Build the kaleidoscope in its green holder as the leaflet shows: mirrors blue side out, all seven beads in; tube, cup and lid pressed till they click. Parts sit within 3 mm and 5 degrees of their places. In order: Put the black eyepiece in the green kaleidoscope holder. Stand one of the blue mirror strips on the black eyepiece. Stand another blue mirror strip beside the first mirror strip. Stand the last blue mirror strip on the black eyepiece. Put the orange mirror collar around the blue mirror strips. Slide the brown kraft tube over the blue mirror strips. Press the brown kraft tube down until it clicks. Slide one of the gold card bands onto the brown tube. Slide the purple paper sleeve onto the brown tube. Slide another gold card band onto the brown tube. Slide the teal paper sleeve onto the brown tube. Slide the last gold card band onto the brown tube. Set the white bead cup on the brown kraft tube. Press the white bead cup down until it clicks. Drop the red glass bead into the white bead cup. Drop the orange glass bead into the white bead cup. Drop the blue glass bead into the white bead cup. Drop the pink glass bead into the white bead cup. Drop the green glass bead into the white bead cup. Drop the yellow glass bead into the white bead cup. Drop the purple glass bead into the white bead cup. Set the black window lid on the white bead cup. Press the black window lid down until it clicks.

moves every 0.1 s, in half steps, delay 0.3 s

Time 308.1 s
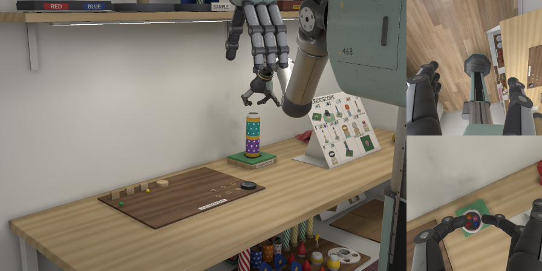C516 R544602749479584549592500539024t500478629i523602630m500520631r477602630e567579640 L517525469500600500459500591126t500576645i523426647m500426647r477426647e586444436

R423498411493500498500e465518456
R424500413489500497500
R427500419486500496500
R436500429489498497500
R456498448491498498500
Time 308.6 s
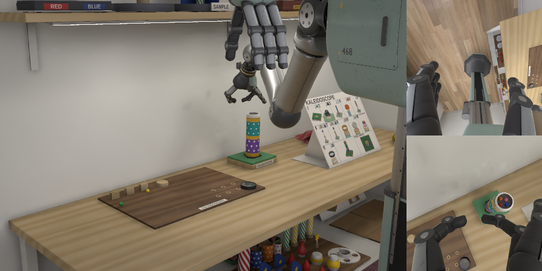C516 R525597728482586548592499538024t500478629i523602629m500520631r477602629e557585628 L517525468500600500459500591126t500576645i523426647m500426647r477426647e586444436

R479498471493500498500
R495498491
hold
hold
hold
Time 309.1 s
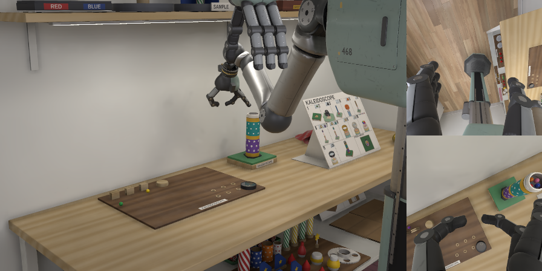C516 R510597712485590540592499539024t500478629i523602629m500520631r477602629e550586621 L517525468500600500459500591126t500576645i523426647m500426647r477426647e586444436

hold
B503501503
B514505512
B528510524
B538514532
